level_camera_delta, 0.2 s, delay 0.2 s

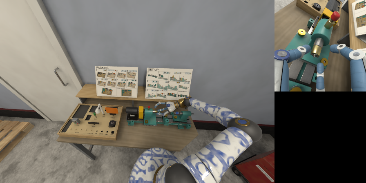R 177 653 482, -85 53 7, 7 -1 100, 50, tips 0 -33 146, 28 17 147, -28 17 146. Base. Head 4 42. Camera 811, 0 67 74, 100 0 0

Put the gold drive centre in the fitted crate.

R494503500500500500495t500503500i497497500m503499500
